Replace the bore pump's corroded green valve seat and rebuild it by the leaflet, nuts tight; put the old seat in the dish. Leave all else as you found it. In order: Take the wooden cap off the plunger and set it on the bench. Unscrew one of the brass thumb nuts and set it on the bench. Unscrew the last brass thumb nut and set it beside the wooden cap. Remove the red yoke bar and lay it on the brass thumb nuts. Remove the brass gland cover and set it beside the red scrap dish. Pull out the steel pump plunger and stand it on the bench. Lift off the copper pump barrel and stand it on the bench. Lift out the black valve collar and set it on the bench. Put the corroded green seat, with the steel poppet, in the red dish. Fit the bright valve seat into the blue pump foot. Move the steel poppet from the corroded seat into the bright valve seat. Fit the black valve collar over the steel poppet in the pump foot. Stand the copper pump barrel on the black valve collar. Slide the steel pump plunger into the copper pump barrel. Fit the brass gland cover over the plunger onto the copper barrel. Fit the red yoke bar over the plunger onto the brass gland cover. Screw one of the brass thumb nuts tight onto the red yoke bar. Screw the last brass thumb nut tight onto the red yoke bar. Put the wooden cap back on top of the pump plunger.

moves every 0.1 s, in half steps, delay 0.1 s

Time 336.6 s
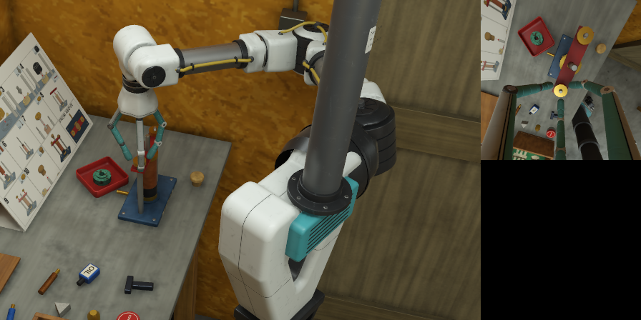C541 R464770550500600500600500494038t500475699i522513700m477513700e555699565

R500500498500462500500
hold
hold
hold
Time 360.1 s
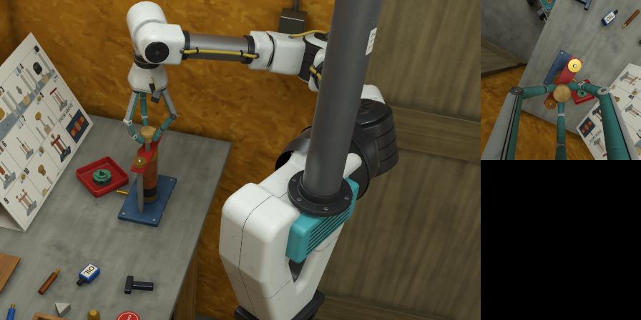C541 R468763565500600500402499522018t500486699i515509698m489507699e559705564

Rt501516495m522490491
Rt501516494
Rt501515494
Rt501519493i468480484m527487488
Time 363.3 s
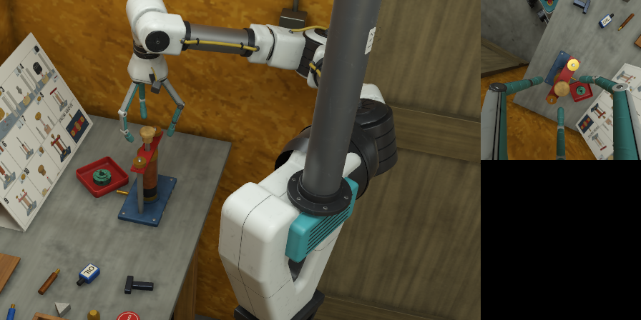C541 R469751564500600500402499521090t500449700i545526700m456525700e558700565

R526374460i499500500e520390515
R537386443i499500500e529404510
R547414428e536430505
R555442415e536460501
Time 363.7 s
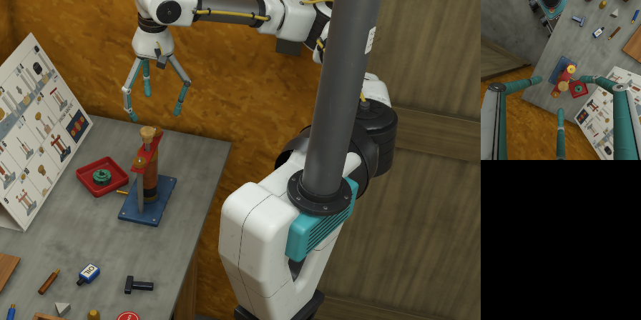C541 R473735557499600501402499522090t500449700i545526700m456525700e562684567

R561470408
R561486406
R553494421
R538498439
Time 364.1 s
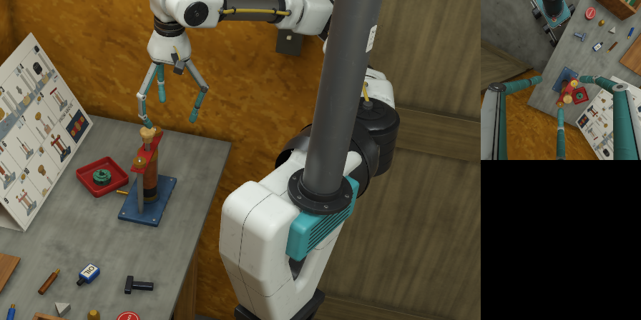C541 R483731543499600501402499522090t500449700i544526700m456525700e568682567

R522498465
R509498481
hold
hold
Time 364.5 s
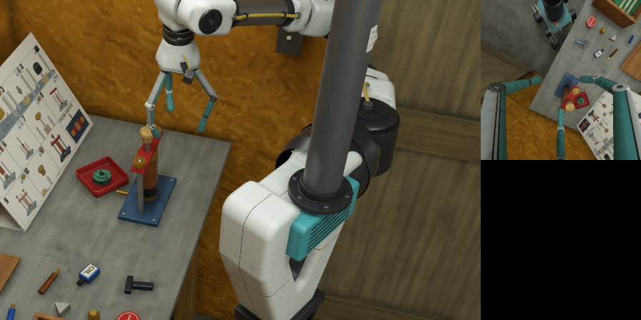C541 R485731538500600500402500522090t500449700i544526700m456525700e569681567

hold
hold
hold
hold
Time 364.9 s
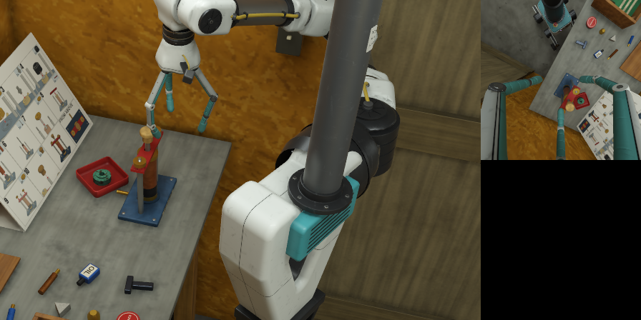C541 R485731538500600500402500522090t500449700i544526700m456525700e569681567

hold
R501498496
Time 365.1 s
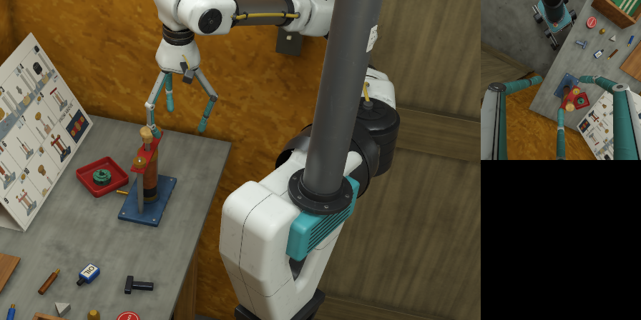C541 R485731538500600500402500522090t500449700i544526700m456525700e569681567

done
